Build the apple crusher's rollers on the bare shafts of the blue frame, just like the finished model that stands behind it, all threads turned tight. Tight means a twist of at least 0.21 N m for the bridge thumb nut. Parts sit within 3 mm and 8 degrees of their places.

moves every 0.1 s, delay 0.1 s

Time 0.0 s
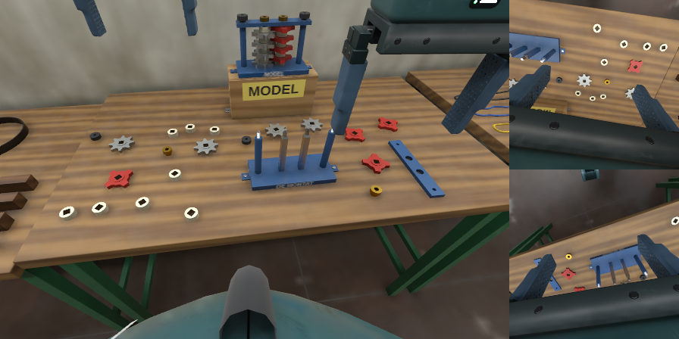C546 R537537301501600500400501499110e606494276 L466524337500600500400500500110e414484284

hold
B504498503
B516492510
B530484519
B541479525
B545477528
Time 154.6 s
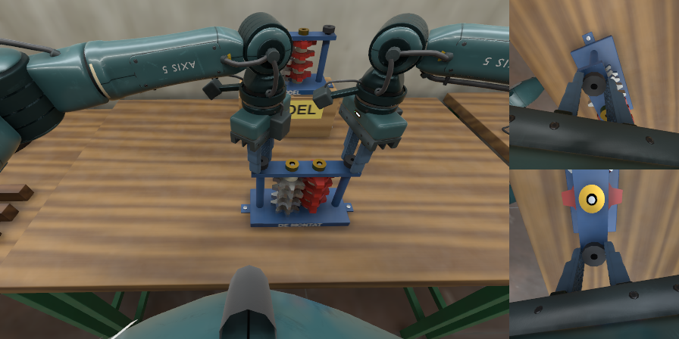C546 R547582333501600500485500599028e609523291 L504581333501600500561499579029e432532311

R500500500500553500500e500495499 L500500500500553500500
R500500500500556500500 L500500500500555500500
R500500500500556500500 L500500500500556500500
R500500500500556500500 L500500500500556500500
R500500500500556500500e499494499 L500500500500556500500
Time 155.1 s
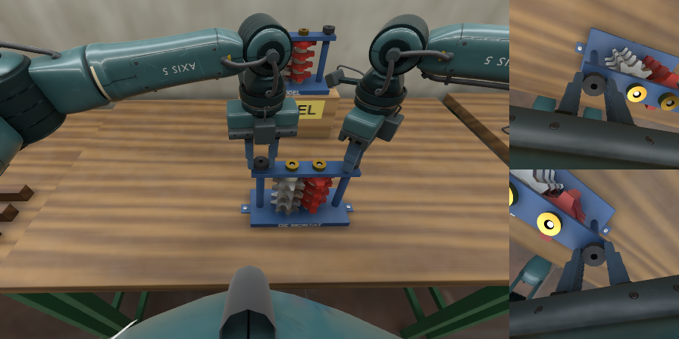C546 R547582333500600500579500561028e608521291 L504581333501600500599499485029e432533311

R500500500500556500500 L500500500500556500500
R500500500500555500500 L500500500500556500500
R500500500500556500500 L500500500500556500500
R500500500500556500500e497492500 L500500500500556500500
R500500500500556500500 L500500500500556500500
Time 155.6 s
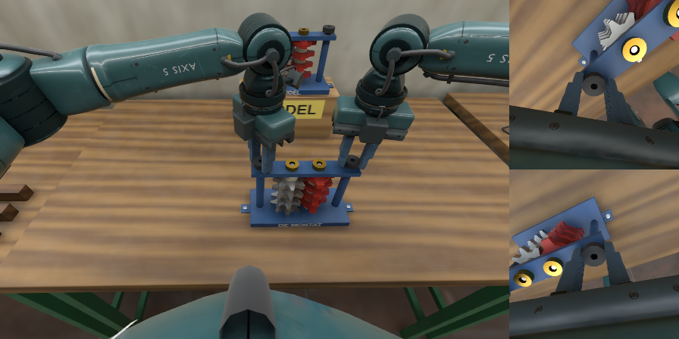C546 R547582333500600500596500472028e608519290 L504581333501600500546500411029e432533311

R500500500500556500500 L500500500500556500500
R500500500499556500500 L500500500500556500500
R500500500499556500500 L500500500500556500500
R500500500500556500500 L500500500500556500500
R500500500500550500500e497493500 L500500500500550500500
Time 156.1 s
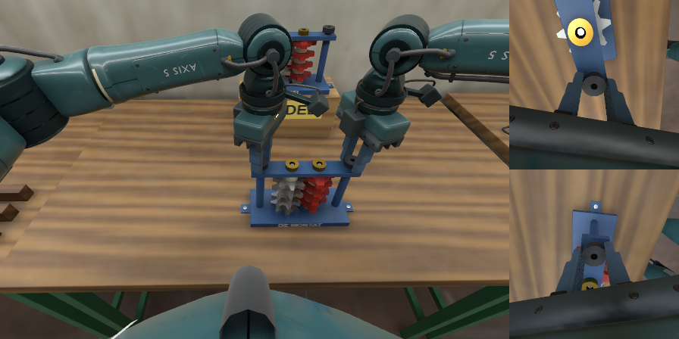C546 R547582333500600500524500403028e608516290 L504581333501600500446500416029e432534311

R500500500500539500500 L500500500500539500500
R499500500500524500500 L500500501500525500500
R500500500500511500500
L500500501500502500500
hold
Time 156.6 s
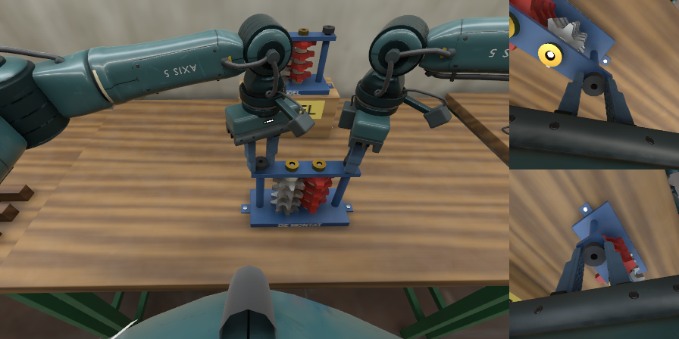C546 R547582333500600500464501407028e607514290 L504581333501600500408501461029e432534311

hold
R499500500500499500510 L500500501500500500510
L500500501500500500509
hold
hold
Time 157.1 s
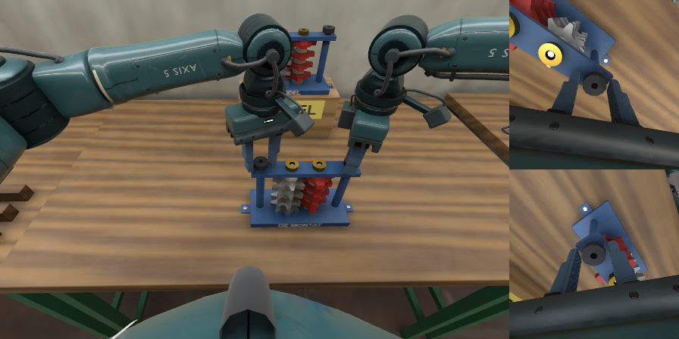C546 R547582333500600500464501407038e607514290 L504581333501600500408501462038e432534311

R501500500500494500500 L500500499500493500500
R501500500500483500500 L500500499500482500500
R500500500500469500500 L500500500500468500500
R500500500500455500500 L500500500500455500500
R500500501500447500500 L500500500500447500500
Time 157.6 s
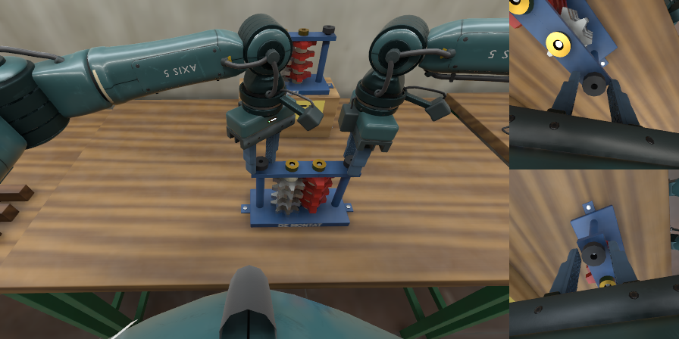C546 R547582333500600500508500400038e607516290 L504581333501600500433501425038e432534311

R500500500500445500500e500503501 L500500500500445500500
R500500500500444500500 L500500500500444500500
R500500500500444500500 L499500500500444500500
R500500500500444500500 L500500500500444500500
R500500500500444500500e501503500 L500500500500444500500
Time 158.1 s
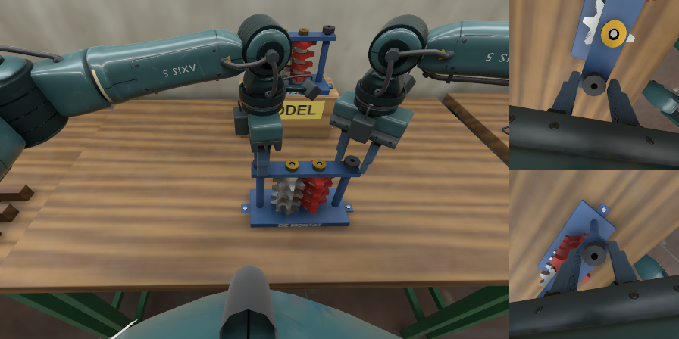C546 R547582333500600500585500447038e608518290 L504581333501600500521500402038e432534311

R500500500500444500500 L500500500500444500500
R500500500500444500500 L500500500500444500500
R500500500500444501500 L500500500500444500500
R500500500500444501500e502502499 L500500500500444500500
R500500500501444500500 L500500500500444500500
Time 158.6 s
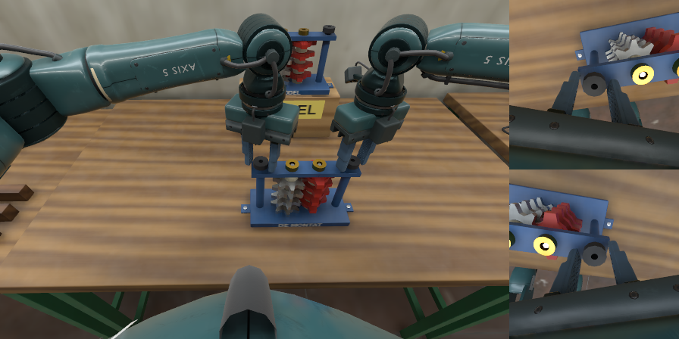C546 R547582333500600500588500548038e608521291 L504581333501600500595499470038e432534311

R500500500501444500500 L500500500500444500500
R500500500500445500500 L500500500500445500500
R500500500500445500500e500501500 L501500500500445500500
R500500500500450500500 L500500500500450500500
R500500500500461500500 L500500500500461500500e501495500
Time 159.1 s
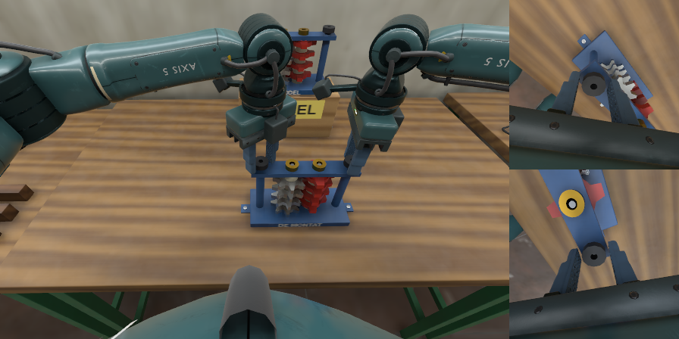C546 R547582333500600500496500600038e609522291 L504581333501600501569499572038e432533311

R500500500500476500462 L500500500500476500462
R500500500500490500500 L500500500500490500500
hold
hold
R500500500500500500500 L500500500500500500500
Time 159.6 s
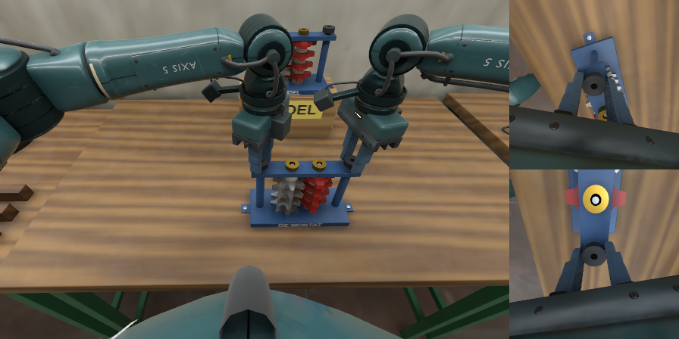C546 R547582333500600500474500597029e609523291 L504581333500600501552499586029e432532311

hold
R500500500500506500500 L500500500500506500500
R500500500500517500500 L500500500500517500500
R500500500500532500500 L500500500500532500500
R500500500500545500500 L500500500500545500500
R500500500500553500500 L500500500500553500500
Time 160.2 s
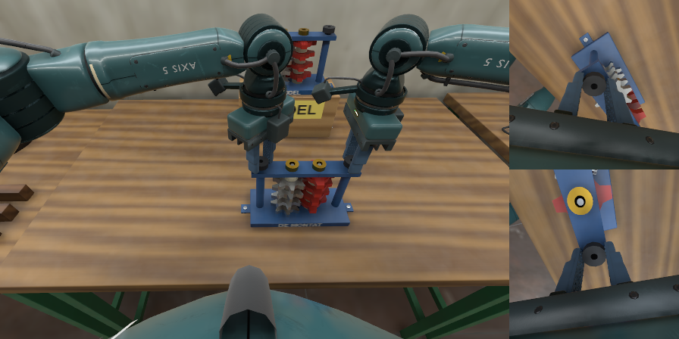C546 R547582333500600500508500600029e609523291 L504581333501600501578499563029e432532311

R500500500500555500500e499493499 L500500500500555500500
R500500500499556500500 L500500501500556500500
R500500500499556500500 L500500501500556500500
R500500500500556500500 L500500501500556500500
R500500500500556500500 L500500500500556500500
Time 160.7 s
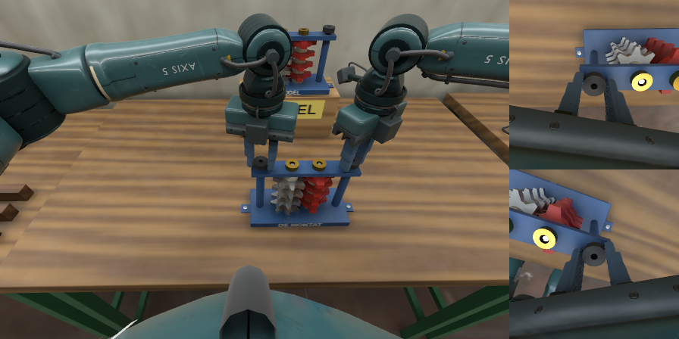C546 R547582333500600500590500544029e608521291 L504581333501600500594499465029e431533311

R500500500500556500500e499494499 L500500500500556500500
R500500500500556500500 L500500500500556501500
R500500500500556500500 L500500500500556500500
R500500500500556500500 L500500500500556500500
R500500500500556500500e497492500 L500500500500556500500
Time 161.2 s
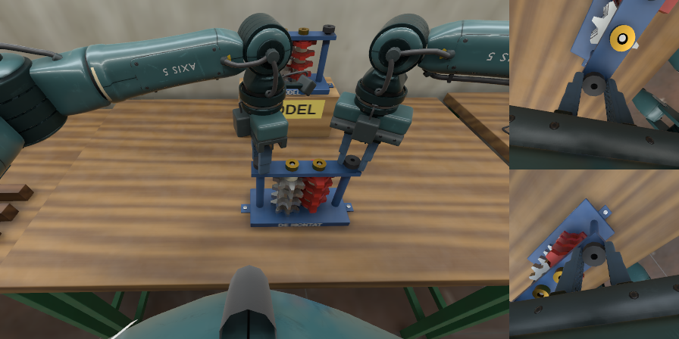C546 R547582333500600500583500444029e608518290 L504581333501600500517500401029e432533311

R500500500500556500500 L500500500500556500500
R499500500500556500500 L500500500500556500500
R499500500500556500500 L500500500500556500500
R499500500500549500500 L500500500500550500500
R499500500500538500500 L500500500500538500500
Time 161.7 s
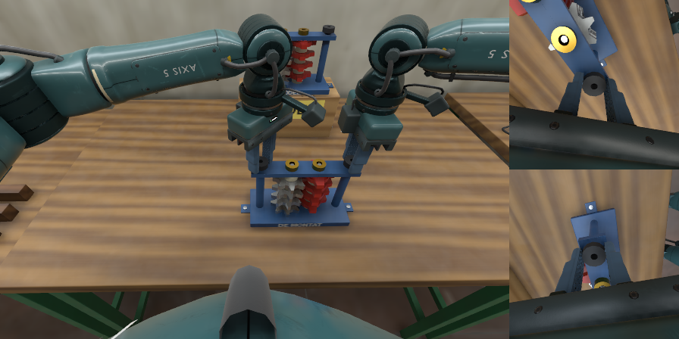C546 R547582333500600500494500400029e607516290 L504581333501600500424501436029e432534311

R499500500500525500500 L500500500500524500500
L500500500500511500500
hold
R499500500500500500500
hold
hold
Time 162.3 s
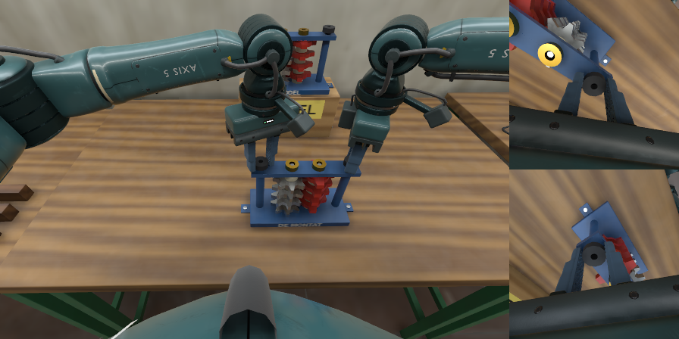C546 R547582333500600500464500407029e607515290 L504581333501600500408501461029e432534311

R499500500500499500510 L500500500500500500510
R499500500500499500509 L500500500500500500509
hold
R500500500500500500500
R501500500500494500500 L500500500500494500500
R500500500500483500500 L500500500500482500500
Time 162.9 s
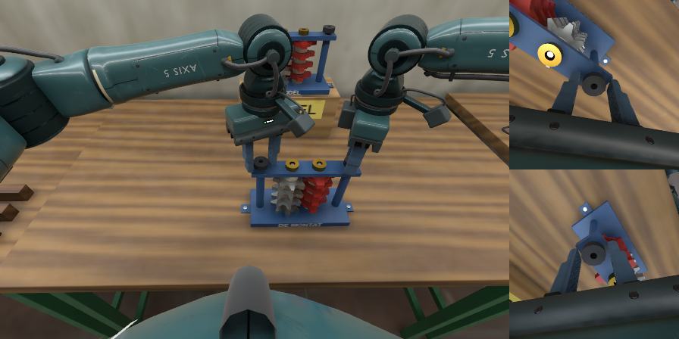C546 R547582333500600500464500407038e607515290 L504581333501600500408501461038e432534311

R500500500500468500500e500500500 L500500500500468500500
R500500500500455500500 L500500500500455500500
R500500500500447500500 L500500500500447500500
R501500500500444500500 L500500500500445500500
R501500501500444500500 L500500500500445500500
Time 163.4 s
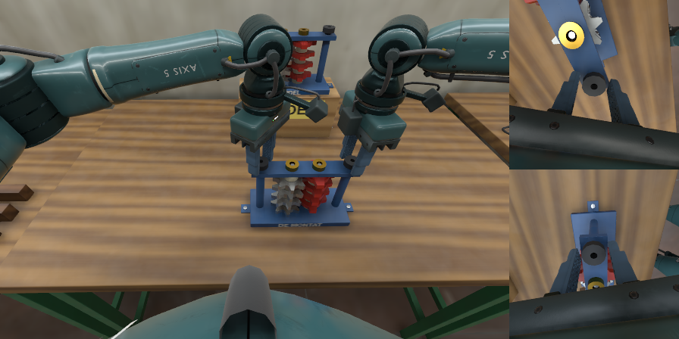C546 R547582333500600500528500404038e607517290 L504581333501600500451500413038e432534311

R500500500500445500500e501502500 L500500500500444500500
R500500500500445500500 L500500500500444500500
R500500500500444500500 L500500500500444500500
R500501500500444500500 L500500500500444500500
R500500500500444500500e501503500 L500500500500444500500
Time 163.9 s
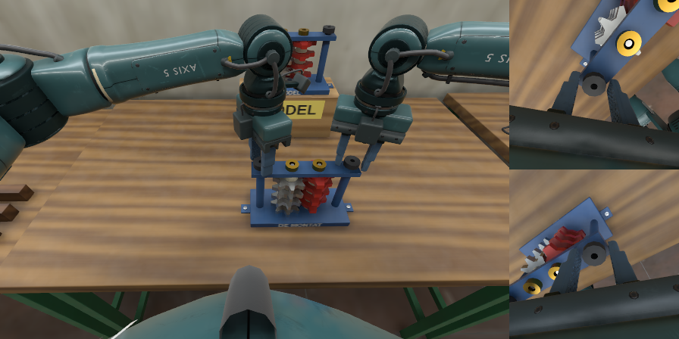C546 R547582333500600500597500477038e608519291 L504582333501600500550500414038e432534311

R500500500500444500500 L500500500500444500500
R500500500500444501500 L500500500500444500500
R500500500500444501500e501503500 L500500500500444500500
R500500500500444500500 L500500500500444500500
R500500500500444500500 L500500500500445500500
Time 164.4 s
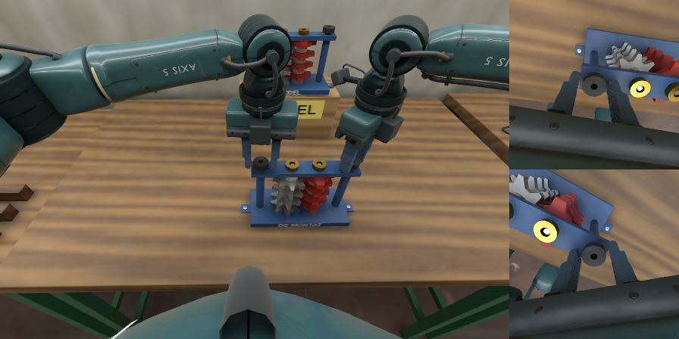C546 R547582333500600500568500573038e608521291 L504582333501600500600499501038e431533311

R500501500500444500500 L500500500500445500500
R500500500500451500500e500500500 L500500500500450500500
R500500500500462500500 L500500500500461500500
R500500500500476500462 L500500500500476500462
R500500500500489500500 L500500500500490500500
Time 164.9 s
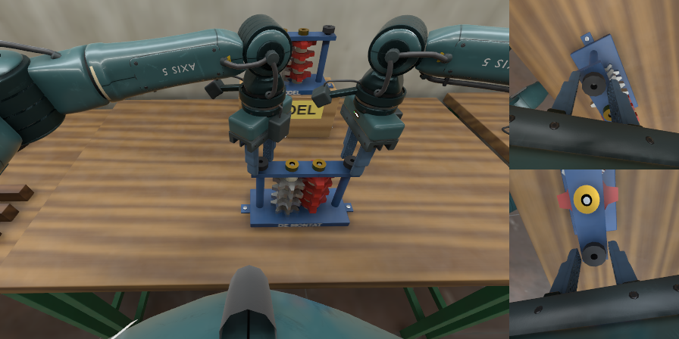C546 R547582333501600500483500598038e608523291 L504581333501600501559499581038e431533311

hold
L500500500500500500500
R500500500500507500500 L500500500500506500500
R500500500500518500500 L500500500500517500500
R500500500500532500500 L500500500500532500500
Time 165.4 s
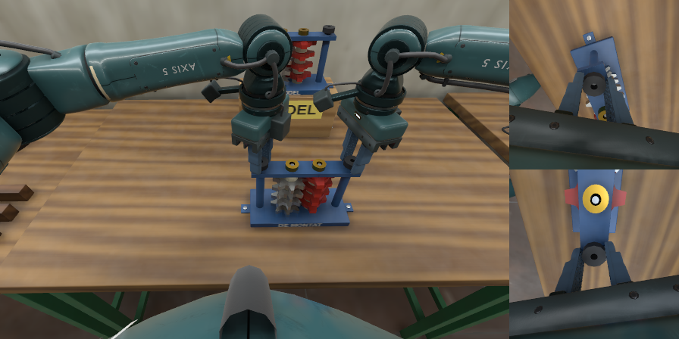C546 R547582333501600500477500597029e608523291 L504581333501600500554499584028e431533311

R500500500500545500500 L500500500500545500500
R500500500500553500500 L500500500500553500500
R500500500500555500500e499494499 L500500500500555500500
R500500500500556500500 L500500500500556500500
R500500500500556500500 L500500500500556500500
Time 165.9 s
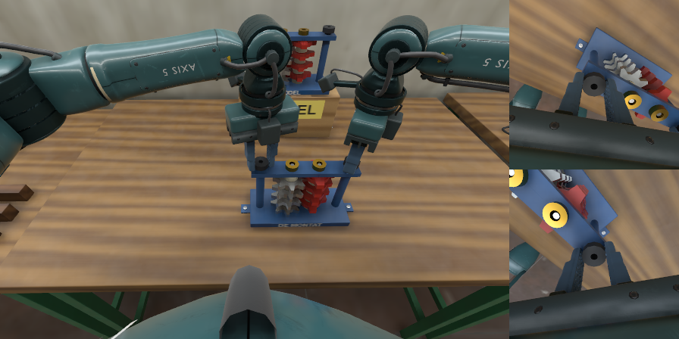C546 R547582333500600500556500583029e608522291 L504581333501600500598499517028e431533311

R500500500500556500500 L500500500500556500500
R500500500500556500500e498494500 L500500500500556500500
R500500500500556500500 L500500500500556500500
R500500500500556500500 L500500500500556500500
R500500500500556500500 L500500500500556500500
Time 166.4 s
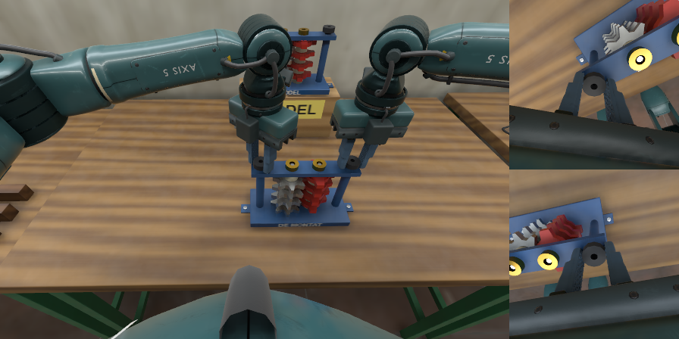C546 R547582333500600500598500483029e608519290 L504581333501600500556499417028e432534311

R500500500500556500500e498494500 L500500500500556500500
R500500500499556500500 L500500500500556500500
R500500500499556500500 L500500500500556500500
R500500500500556500500 L500500500500556500500
R500499500500556500500e497493500 L500500500500556500500
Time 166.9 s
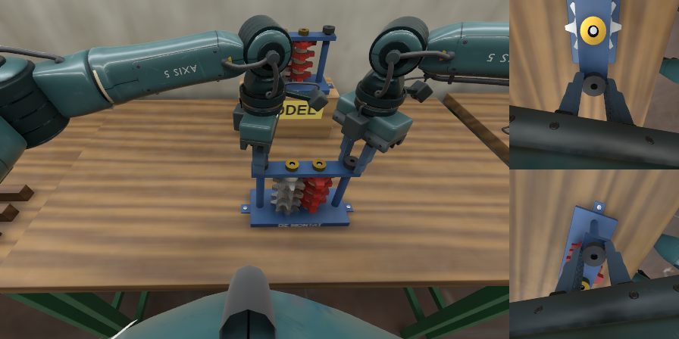C546 R547583333500600500534500406029e608517290 L504582333501600500456500410028e432534311

R500499500499550500500 L500500500500550500500
R500499500499539500500 L500500500500539500500
R500499500500525500500 L500500501500525500500
L500500501500511500500
hold
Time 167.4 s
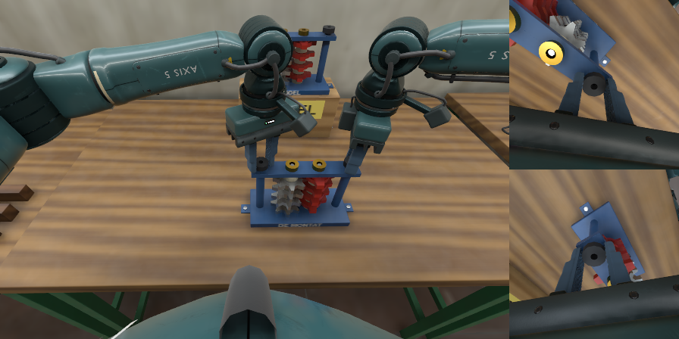C546 R547583333500600501465501406029e607515290 L504582333500600500408500461028e432535311

hold
hold
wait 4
R499499500500500500510 L500500501500499500510
R499499500500500500509
R500499500 L500500500
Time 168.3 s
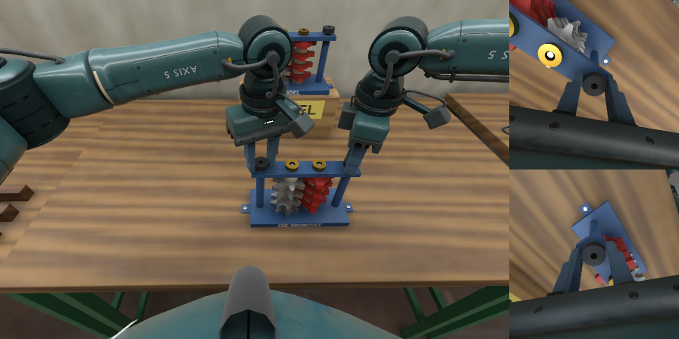C546 R547582333500600501465501406037e607515290 L504582333501600500408501461036e432535311

hold
R500500500499494500500 L500500500500494500500
R500500500499483500500 L500500500500483500500
R500501500500469500500 L500500500500468500500
R501500500501455500500e500502500 L500500500500455500500
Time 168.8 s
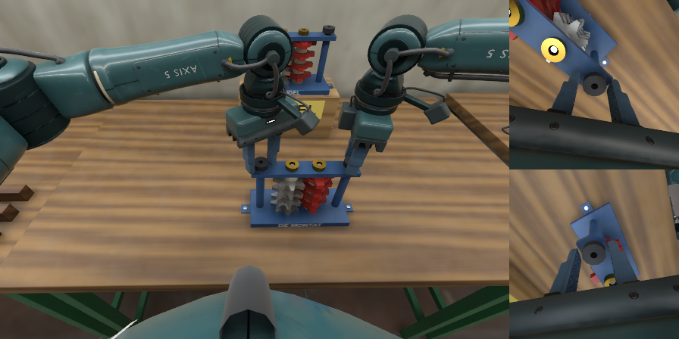C546 R547582333500600500482500402038e607516290 L504582333501600500416501445038e432535311

R501500500500447500500 L500500500500447500500
R500500500500445500500 L499500500500445500500
R500500500500444500500 L499500500500444500500
R500500500500444500500 L500500500500444500500
R500500500500444500500e501502500 L500499500500444500500
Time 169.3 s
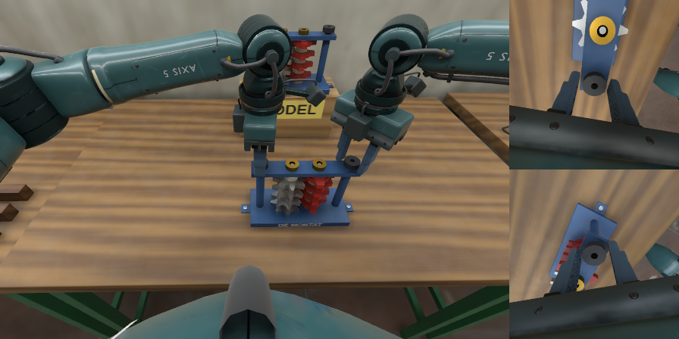C546 R547582333500600500573500431038e608518290 L504582333501600500500500400038e432534311

R500501500500444500500 L500500500500444500500
R500500500500444500500 L500500500500444500500
R500500500500445501500 L500500500500444500500
R500500500500445501500e501503500 L500500500500444500500
R500500500501444500500 L500500500500445500500
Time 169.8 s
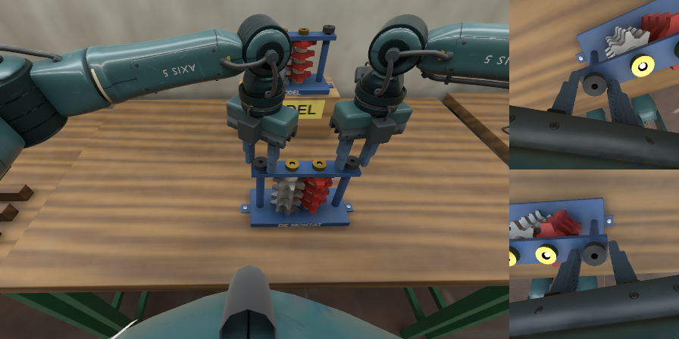C546 R547582333500600500596500528038e608521291 L504582333501600500587499450038e431534311

R500500500501444500500 L500500500500445500500
R500500500500444500500 L501500500500444500500
R500500500500444500500e500501500 L501500500500444500500
R500500500500444500500 L500500500500444500500
R500500500500450500500 L500500500500450500500
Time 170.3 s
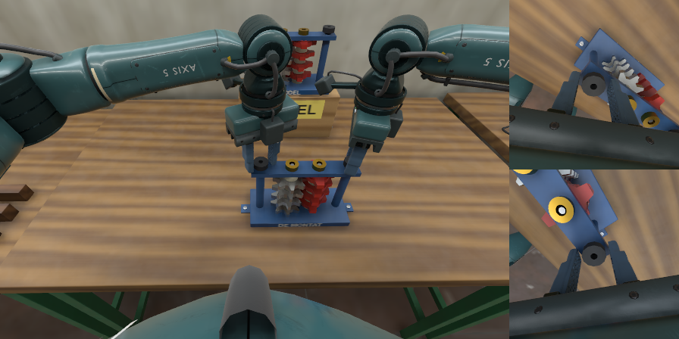C546 R547582333500600500523500597038e609522291 L504582333501600501587499550038e432533311

R500500500500462500500 L500500500500461500500
R500500500500476500462 L500500500500476500462
R500500500500489500500 L500500500500490500500
hold
R500500500
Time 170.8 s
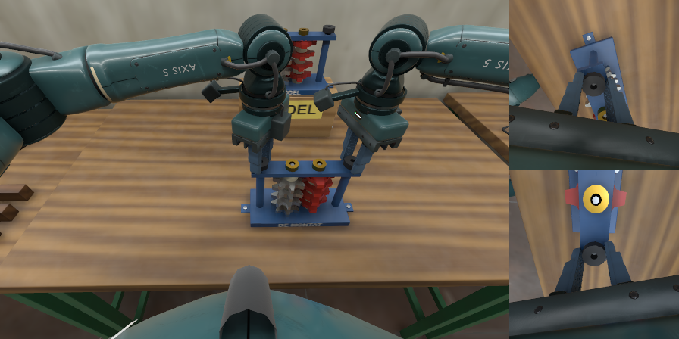C546 R547582333500600500473500596029e609524291 L504581333501600501552499586028e432533311

hold
hold
R500500500500507500500 L500500500500506500500
R500500500500518500500 L500500500500517500500
R500500500500531500500e499496500 L500500500500532500500
R500500500500545500500 L500500500500545500500
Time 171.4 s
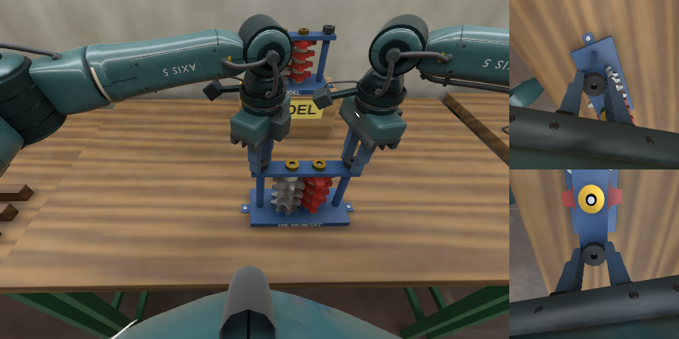C546 R547582333500600500486500599028e609523291 L504581333501600501561499579027e432533311

R500500500500553500500 L500500500500553500500
R500500500500556500500e500496499 L500500500500556500500
R500500500500556500500 L500500500500556500500
R500500500500556500500 L500500500500556500500
R500500500500550500500e498494500 L500500500500550500500
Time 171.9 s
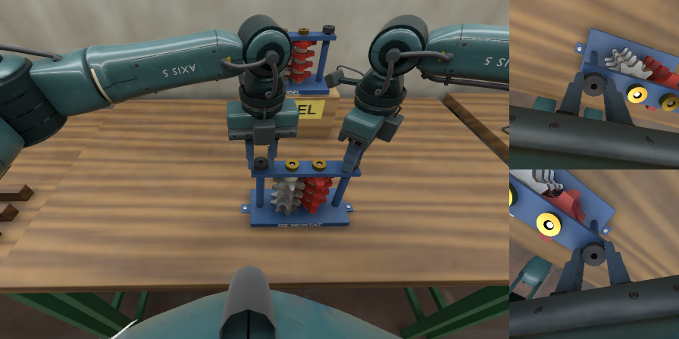C546 R547582333500600500572499569028e608521291 L504582333501600501600499496027e431534311

R500500500500539500500 L500500500500539500500
R500500500500525500500 L500500500500525500500
hold
R500500500500502500500 L500500500500502500500
hold
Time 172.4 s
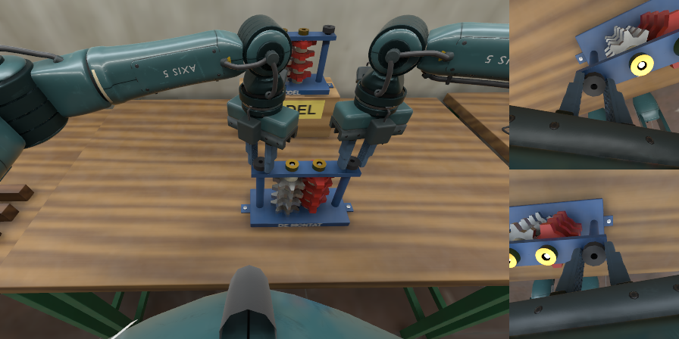C546 R547582333500600500599500516028e608520290 L504582333501600500580499439027e432534311

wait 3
R500501500
hold
hold
R500501500500506500500 L500500500500506501500
R500501500500512500500 L500500500500513501500
R500501500500518500500 L500500500500520500500
R500501500500523500500 L500500500500525500500
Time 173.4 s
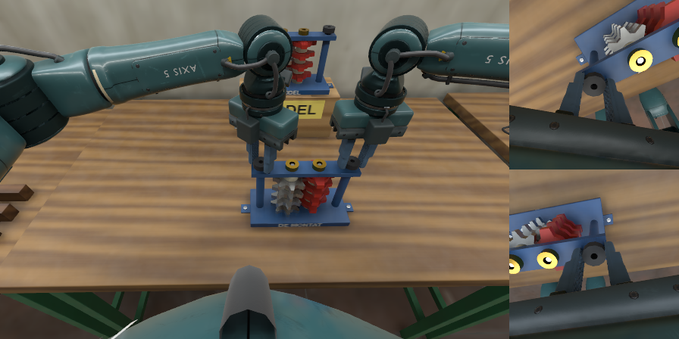C546 R547582333500600500600500504028e608520290 L504582333501600500571500430027e432534311

R500501500500526500500 L500500500500527500500
R500501500500527500500 L500500500500527500500
R500501500500526500500 L500500500500522500500
R500501500500525500500 L500500500500516500500
R500501500500521500500 L500500500500509500500
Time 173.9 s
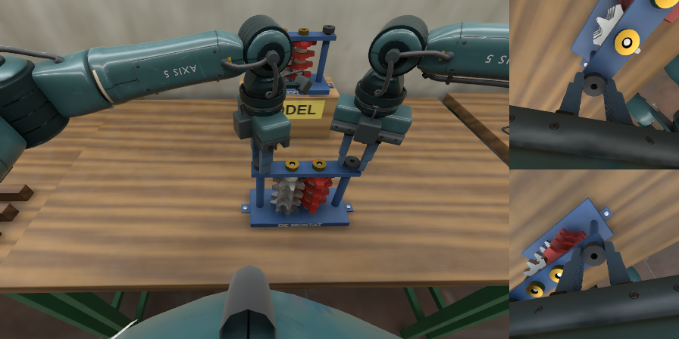C546 R547582333500600500591500458028e608519290 L504582333501600500534500406027e432534311

R500501500500516500500e498495500 L500500500500504500500
R499501500500509500500
hold
hold
R499501500500505500500 L500500500500507500500
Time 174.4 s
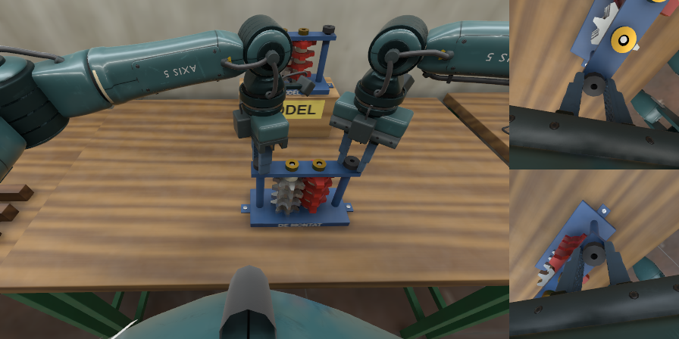C546 R547582333501600500581500441028e608518290 L504582333501600500529500404027e432534311

R499501500500510500500 L500500500500513500500
R499501500500515501500 L500500500500515500500
R499501500500520501500 L500500500500514500500
R500501500500522500500 L500500500500510500500
R500501500500522500500
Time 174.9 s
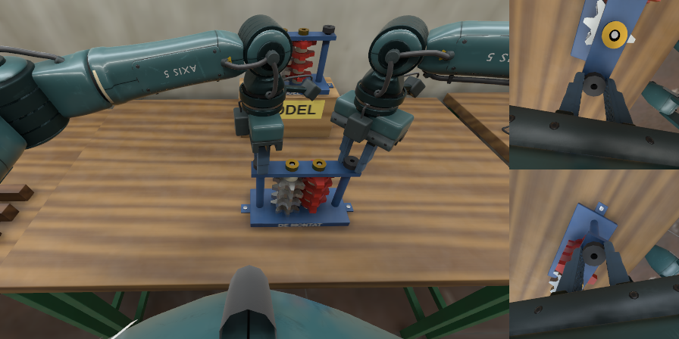C546 R547582333500600500563500423027e608518290 L504582333501600500510500401027e432534311

R500501500500518500500
R500501500500514500500
hold
R500501500499504500500
hold
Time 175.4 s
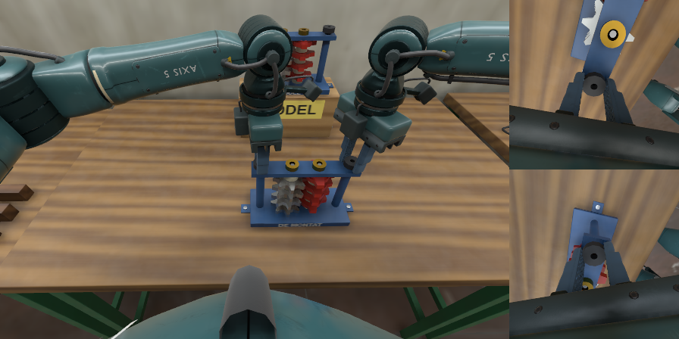C546 R547582333500600500544500410027e608517290 L504582333501600500509500400027e432534311

hold
L500500500500506500500
L500500500500510500500
L500500500500511500500
L500500500500511500500
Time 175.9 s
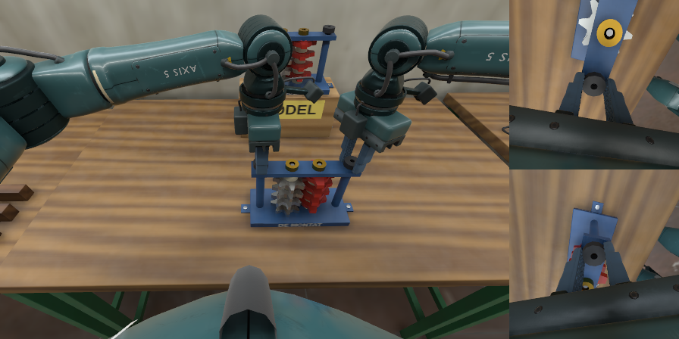C546 R547582333500600500544500410027e608517290 L504582333501600500501500400028e432534311

R500501500500501500500 L500500500500508500500
hold
hold
R500501500500501500511 L500500500500501500510
hold
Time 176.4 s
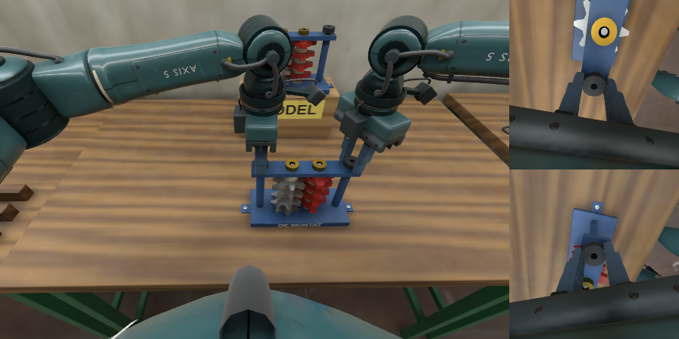C546 R547582333500600500544500410027e608517290 L504582333501600500493500400029e432534311

hold
hold
R500498500 L500499500
R500495501 L500495501
R500490500 L499490500
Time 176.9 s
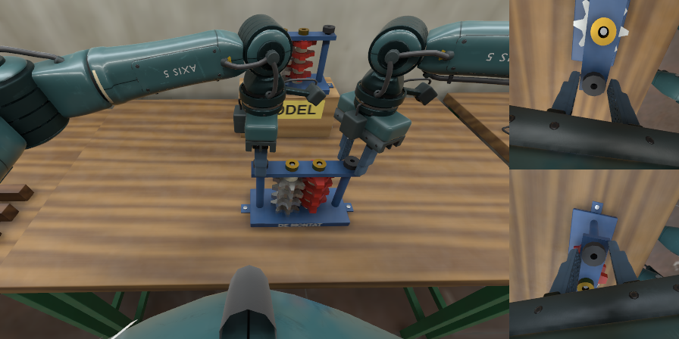C546 R547582333500600500543500410038e608517290 L504581333501600500493500400038e432534311

R501481499 L498481499
R505473497500500500540 L495474497500500500540
R512471494500500500540 L489472493500500500540
R520475490500500500540 L481475489500500500540
R529481484500500500540 L471480484500500500540e471487492
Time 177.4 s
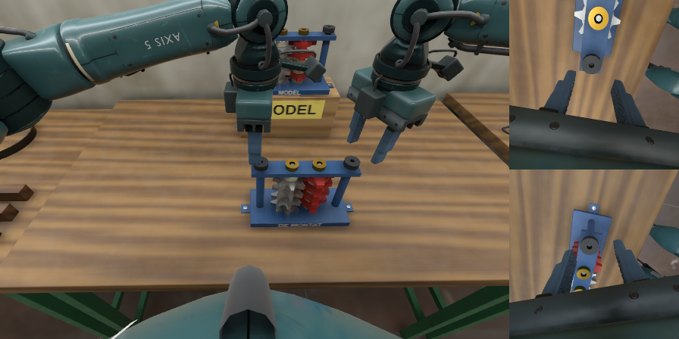C546 R551570331500600500543500410056e610514287 L500570331501600501492501400053e430529311

R536486480500500500540e525502469 L465486479500500500540e463483488
R535492481499500500540e524505470 L466492480500500501540e464486486
R529497484499500500532e519507475 L471497483499500501535e470494487
R521500489 L479500488499500500500
R513500494 L487500493
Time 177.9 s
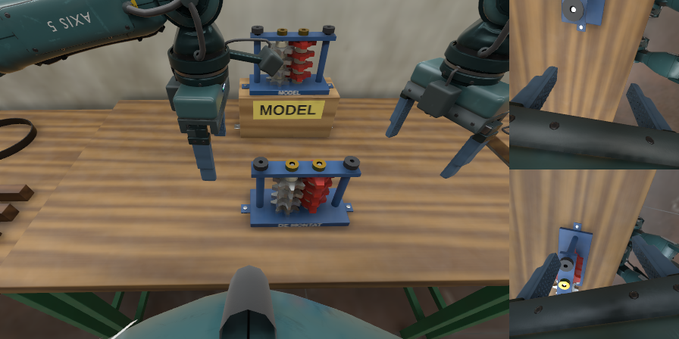C546 R567565322500600500543500410101e621516272 L484564322501600501492501400098e412523305

R506500497
L499500499
hold
hold
hold
